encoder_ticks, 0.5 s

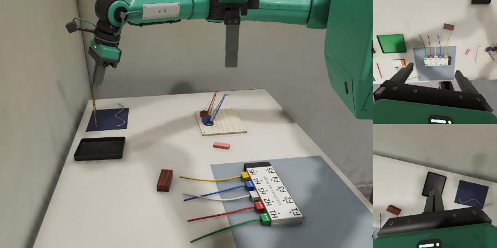R joints 94 4 -89 52 -97 76 -167, 798 36 212, 30 12 -94, 58 -81 8, 3. L joints 133 57 -104 121 -59 97 -117, 431 257 367, 0 0 -100, 0 -100 0, 110. Torso joints 604. Base. Camera 442 888 528, 11 -89 -45, -99 -11 -2
3113,2089,1036,2640,948,2910,150,3,3557,2695,865,3425,1374,3155,721,110,604,0,0,2048

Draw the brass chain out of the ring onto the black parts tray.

3077,2097,1016,2654,910,2847,179,6,3557,2696,865,3425,1374,3155,721,110,604,0,0,2048
